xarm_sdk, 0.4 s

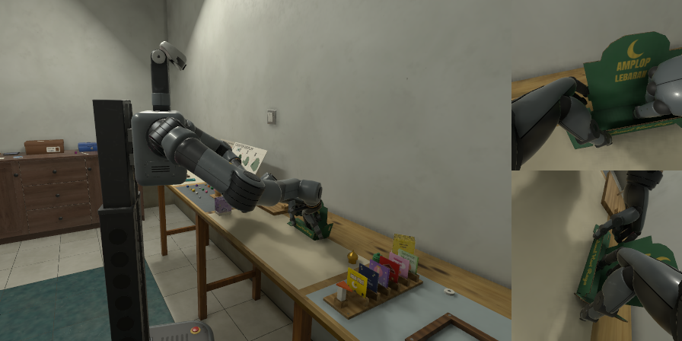R 619 -132 27, 38 -13 -92, 10 99 -10, 52, tips 17 -1 124, 28 91 126, 6 45 63, -13 42 57. L 606 -9 26, 16 -47 -87, -94 -35 1, 42, tips 17 -6 125, 27 -85 128, 6 -44 67, -13 -40 59. Base. Camera 110 -1161 518, 24 95 -21, 97 -24 2
right.set_servo_cartesian([619.3, -131.6, 27.5, -173.9, 22.8, 176.4])
right.set_gripper_position(464)
right.move_thumb(16.6, -0.9, 123.9)
right.move_index(27.6, 91.0, 126.3)
right.move_middle(5.6, 45.0, 63.2)
right.move_ring(-13.5, 42.0, 56.7)
left.set_servo_cartesian([606.4, -8.7, 26.4, 179.1, -29.8, -69.1])
left.set_gripper_position(373)
left.move_thumb(16.8, -5.8, 124.9)
left.move_index(26.9, -84.8, 127.8)
left.move_middle(5.6, -44.0, 66.9)
left.move_ring(-13.3, -40.4, 59.1)
base.move(0.0, 0.0, 0.0)

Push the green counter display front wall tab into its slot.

right.set_servo_cartesian([619.6, -132.4, 16.1, -172.2, 22.2, 176.9])
right.set_gripper_position(385)
right.move_thumb(17.0, 7.0, 124.4)
right.move_index(27.8, 88.6, 126.6)
right.move_middle(5.6, 45.0, 63.1)
right.move_ring(-13.5, 43.0, 56.7)
left.set_servo_cartesian([611.2, -6.7, 23.3, 178.4, -29.8, -69.1])
left.set_gripper_position(212)
left.move_thumb(15.9, -16.8, 124.9)
left.move_index(27.9, -82.1, 126.9)
left.move_middle(5.6, -45.0, 64.0)
left.move_ring(-13.4, -42.2, 57.0)
